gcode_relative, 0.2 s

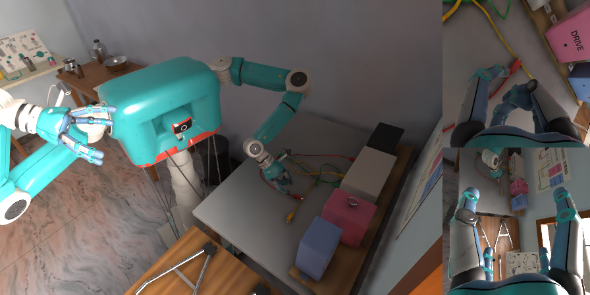R 339 -260 501, 38 76 -53, 92 -37 12, 126, tips 0 -73 123, 72 0 123, 0 72 123, -72 0 123. L 470 249 54, 62 31 -72, 64 33 69, 0, tips 0 -16 97, 22 0 123, 0 15 74, -21 0 124. Base. Camera 884 -272 834, -65 38 -65, 57 81 -10

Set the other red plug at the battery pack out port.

T2 G91 G1 X0.4 Y-0.3 Z-0.4
